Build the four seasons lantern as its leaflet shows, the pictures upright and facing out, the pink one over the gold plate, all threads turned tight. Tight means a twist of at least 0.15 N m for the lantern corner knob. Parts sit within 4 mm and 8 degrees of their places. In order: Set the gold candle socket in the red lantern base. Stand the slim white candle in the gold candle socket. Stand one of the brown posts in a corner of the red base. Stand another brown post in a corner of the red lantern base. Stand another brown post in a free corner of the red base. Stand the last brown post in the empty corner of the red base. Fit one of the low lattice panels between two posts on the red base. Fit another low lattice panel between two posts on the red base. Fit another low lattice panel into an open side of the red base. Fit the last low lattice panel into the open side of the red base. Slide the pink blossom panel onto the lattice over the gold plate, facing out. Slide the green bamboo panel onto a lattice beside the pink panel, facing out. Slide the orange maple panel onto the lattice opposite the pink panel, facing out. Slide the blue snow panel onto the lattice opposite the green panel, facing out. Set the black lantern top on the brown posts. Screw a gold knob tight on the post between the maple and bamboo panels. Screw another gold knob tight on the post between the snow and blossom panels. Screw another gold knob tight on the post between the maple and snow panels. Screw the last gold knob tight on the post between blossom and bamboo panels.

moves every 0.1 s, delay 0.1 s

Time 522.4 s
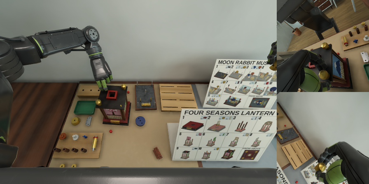C555 R598553318500600500460500591018t515528624i524561625m506561626r490543556l478542551e634545237 L455614346501600500461501592033t515477624i524430626m506429625r490461564l479461559e409547312 E500555

Lr500499501
L499499499t500498500i500502500m500501500r500499501
L500498498499500501500t501490498i500506499m500505499r500499500l500500499
Lt500495500i500506500m500505500r500500501l500500501
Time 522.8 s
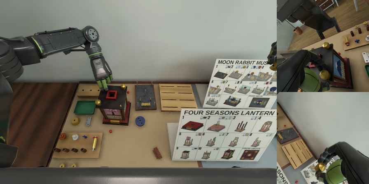C555 R598553318499600500460500592018t515528624i524561625m506561626r490543556l478542551e633545237 L455614346500600499460501592031t515476624i524431626m506430625r490460565l479461559e409547312 E500555

L500499498t499497500i500505500m500504500l500500501
Lt499504500i500504500m500504500
L500499499i500506500m500505500
Lt500502500i500501500
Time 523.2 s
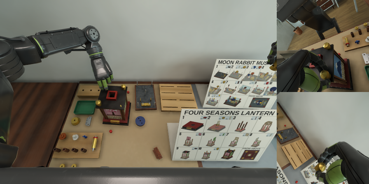C555 R598553318499600500460500591018t515528624i524561625m506561626r490543556l478542551e633545237 L455613345500600499460501592022t515473624i524436626m506435625r490460566l479461560e410547312 E500555

Lm500504500
Lm500505500
Lt501492498i499507498m500504498r500500499l500500499
Lt501482496i498512497m499507496r500500497l501500497
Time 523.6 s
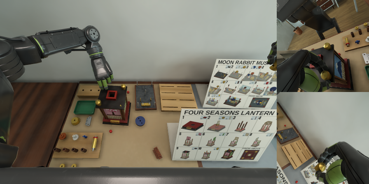C555 R598553318499600500460500591018t515528624i524561625m506561626r490543556l478542551e633545238 L455613346500600499460501592020t515474624i524438625m507440626r490460566l479461560e410547312 E500555

Lt501484496i499510497
L499499499500504500500t501482495i498511496m499508496r500500497l501499497
L499499499500512500500r500500497l501500497e511497505
L499499499500519500500r500500497l500500498
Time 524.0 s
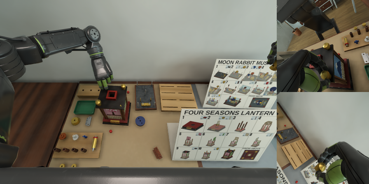C555 R598553318499600500460500591018t515528624i524561625m506561626r490543556l478542551e633545237 L455614346500600499468501595017t515472624i523439625m505441624r490460562l479461556e412547313 E500555

L499499499500522500500t501480494i498513496m500508497r500500497l500500498
L499499499500523500500t500478493i498515495m500509496r500500497l500500498
L499498499501523501500t499475491i498516494m500509495l500499498
L498499499501522501500t498476491r499499498l500499498e514494505
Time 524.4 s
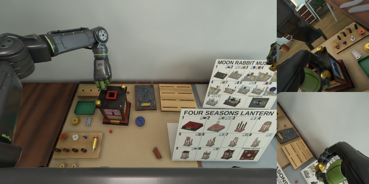C555 R598554318499600500460500592018t515528624i524561625m506561626r490543556l478542551e633545237 L455614346499600499500501600016t518471624i524438626m505442624r491460558l479460553e417547315 E500555

L498499499500522500500i498517494m500509496
L499498499500519500500t497477491l500499499
L499498499500511500500t496477491r500499499l500499499
Rt499508498m500495498
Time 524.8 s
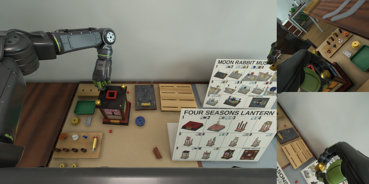C555 R598553318499600500460500591018t515528624i524561625m506561626r490543556l478542551e633545238 L455614346499600499524501597015t519470623i525438626m505442624r490459557l478459552e420545316 E500555

Lt494478492r500498499l500499499
hold
Lt496486496i497510497m500505498r500499500
L499498499500500500500t499498500i500502500m500501500r500501500l500501500
Lt500502500i500498500m500498500
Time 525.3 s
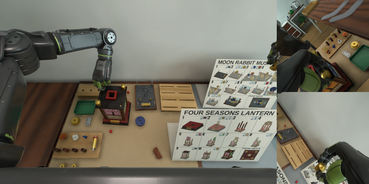C555 R598553318499600500460500591018t514528624i524561625m506561626r490543556l478542551e633545237 L455614346499600499525501597016t519471624i525438626m505441624r490458556l478458551e420545316 E500555

Rt501509498 L499499499500499500500t500503500i500497500m500496500r500501500
Lt499507500i500490499m500490500r500501502l501500501
L499499499500499500500t497508500i499490499m501488500r500501504l501501503
Lt497503500i499494499m501492500l501502504
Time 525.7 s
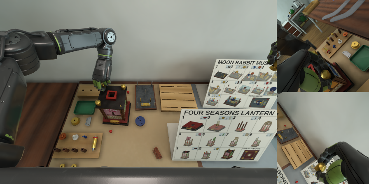C555 R598553318499600500460500591018t515528624i524561625m506561626r490543556l478542551e633545237 L455613346499600499524501597029t519476624i525431626m505434625r490459557l478459552e420545316 E500555

Rt501510498m500494498 L499499499500499500500i499500500r500500506l500501505
Ri499495499 L499500499500491500500t498499500
Rt501511498 L499500498500473499500r500500504l500500502
Rm500494497 L498500498500457499500m501500501l500500502e477504492
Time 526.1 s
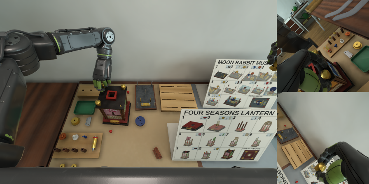C555 R598553318499600500460500591018t515528624i524561625m506561626r490543556l478542551e633545237 L455614346499600499506501600035t515478624i524428626m506428625r490460564l478460557e418546315 E500555

L498499499500451499500r500500502
Rt501511497 L498498499500458499500l501500502
Rt501512497 L499499498500477499500
hold
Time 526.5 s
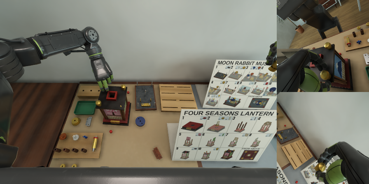C555 R598554318500600500460500591018t515528624i524561625m507561625r490543556l478542551e634545237 L455614345500600498451502587035t515478624i524429626m507428626r490460566l479461559e408548311 E500555

Ri498494498
L500499499500500500500
hold
L498499499
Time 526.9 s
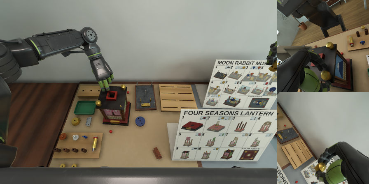C555 R598554318499600500460500592018t515528624i523561625m507561625r490543556l478542551e633545237 L455614345500600498451502587035t515478624i524429626m507428626r490460566l479461559e407548311 E500555

Lt500496501i500504500m500504500
L497499499
Lt500496501i500506500m500506500
Lt500495500i500506500m500506500
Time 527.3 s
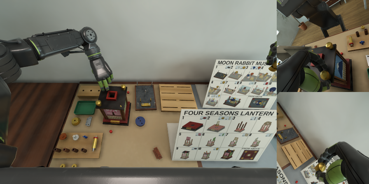C555 R598554318499600500460500591018t515528624i523561625m507561625r490543556l478542551e633545237 L455614345500600498451502587027t515475625i524433626m507433626r490460566l479461559e407548311 E500555

Lt500494500i500506500m500506500
Lt500494500i500506500m500506500
Lt500496499i499502499m500503499
L498500499501500501500t501486495i498507497m499507496r500500498l500500499
Re500501501 L498500499t502475491i498511496m499511494r500500497l500500497e502496501
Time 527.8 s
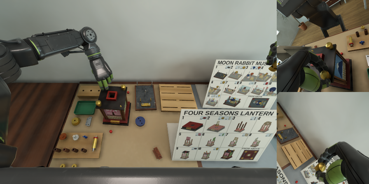C555 R598554318499600500460500591018t515528624i523561625m507561625r490543556l478542551e633545237 L455614345500600498451501587019t515472625i524438626m507437626r490460566l479461559e407548311 E500555

Lt503471488i498514495m499514493
L499498499500504499500t503473489r500500497l501500497
L499498499500512499500t503473489r500500497
L499498499500519500500i497514495r500500497l501499498
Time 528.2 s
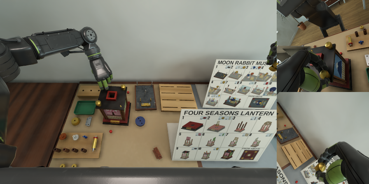C555 R598554318499600500460500591018t515528624i523561625m507561625r490543556l478542551e633545237 L455614345500600499453501588016t515469624i524439625m506438625r490460563l479461556e408547311 E500555

L500498498500522501500r500500497l500500498
L499498498500523500500
Re500501501 L498499499501523500500t498473490m500512495r500499497l500500498e515496506
L498499499501523500500
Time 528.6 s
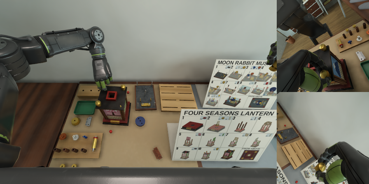C555 R598554318499600500460500591018t515528624i523561625m507561625r490543556l478542551e633545237 L455614345500600499485501599015t521469624i523438625m506440624r491460559l479460554e415547314 E500555

L499498498500523501500t494473490l500499498
L499498498500519501500t492474489i498516494r499499499
L498498499500510500500
L498498499500503500500t490474489r499499499l500499499
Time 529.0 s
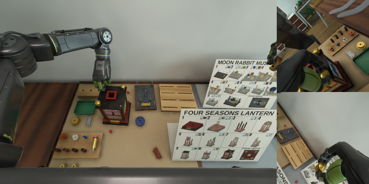C555 R598554318499600500460500591018t515528624i523561625m507561625r490543556l478542551e633544237 L455614345499600499512501599015t523469624i523438625m505441624r490459557l479459552e418546315 E500555

L498498499500501500500
Lt489474489r500499499
hold
Lt495484495i499509497m500506497
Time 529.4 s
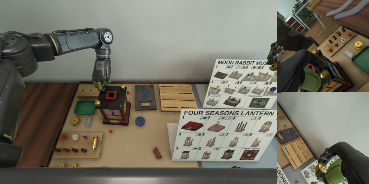C555 R598554318499600500460500591018t515528624i523561625m507561625r490543556l478542551e633544237 L454614345499600499515501599015t522469624i524438625m505440625r490458556l478458551e418546315 E500555

L499498498500500500500t499497500i500502500m500501500
Lt500502500i500498500m500498500r500501500
L499499499500499500500t500503500i500496500m500496500
Ri500495499 L499499499t498507500i500492500m500491500r500501502l500501501
L499499499t495508500m501490500r500501504l500501503
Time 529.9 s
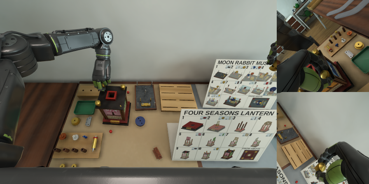C555 R598554318499600500460500591018t515528624i523561625m507561625r490543556l478542551e633544237 L454614345499600499513501599022t523472624i524434626m505437625r490458556l478458551e418546315 E500555

Lt494505500m501493500r500499505l500501503
L499499499500499500500r500501506l501501506
L499499499500491500500t497500500l501500504
Re500501501 L499500499500473499500r500502503l500500503e487501495
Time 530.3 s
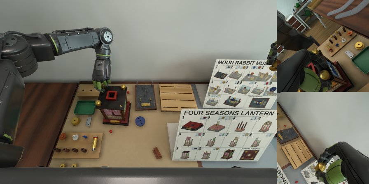C555 R598554318499600500460500591018t515528624i524561626m507561625r490543556l478542551e633544237 L455614345499600499512501599035t517478625i524429626m506428625r490459563l478460556e418546315 E500555

L498500499500457499500r500500502l500500502
L498499499500451499500r500500502
L498499498500458499500e470501486
L499498498500476499500
